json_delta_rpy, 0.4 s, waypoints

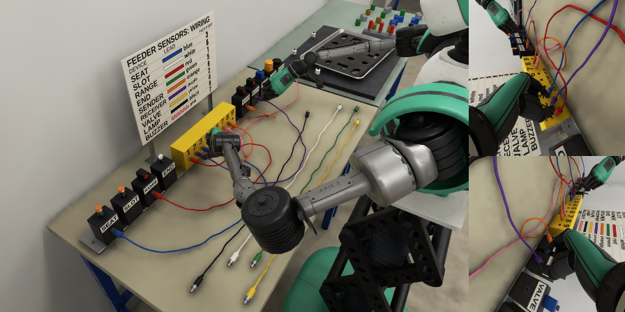R 579 -277 84, 69 -14 -71, 5 99 -15, 13, tips 15 27 124, 15 67 125, 6 43 72, -10 40 64, -22 39 59. L 573 138 90, 68 13 -72, -9 99 11, 9, tips 16 -31 124, 15 -65 125, 6 -44 66, -10 -42 58, -22 -41 53. Base. Camera 55 764 840, 40 -61 -69, -84 -55 -1

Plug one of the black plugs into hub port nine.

{"right": {"position": {"x": -52.8, "y": -15.8, "z": -3.4}, "rotation": {"roll": 1.8, "pitch": -1.4, "yaw": -22.8}, "thumb": {"thumb_x": -0.1, "thumb_y": 0.1, "thumb_z": 0.0}, "index": {"index_x": 0.6, "index_y": -0.4, "index_z": -0.1}, "middle": {"middle_x": 0.0, "middle_y": 0.1, "middle_z": 1.6}, "ring": {"ring_x": 0.0, "ring_y": 0.0, "ring_z": 2.0}, "little": {"little_x": 0.2, "little_y": 0.1, "little_z": 0.4}}, "left": {"position": {"x": -60.0, "y": 95.8, "z": -4.9}, "rotation": {"roll": -1.5, "pitch": -1.6, "yaw": 24.1}, "grip": 0.13, "thumb": {"thumb_x": -0.4, "thumb_y": 3.6, "thumb_z": 0.0}, "index": {"index_x": -0.3, "index_y": -1.5, "index_z": -0.5}, "middle": {"middle_x": 0.1, "middle_y": 2.0, "middle_z": 6.3}, "ring": {"ring_x": 0.0, "ring_y": 0.5, "ring_z": 5.4}, "little": {"little_x": 0.3, "little_y": 1.2, "little_z": 6.6}}, "base": {"forward": -0.2, "left": 0.0, "turn_left": 0.0}}
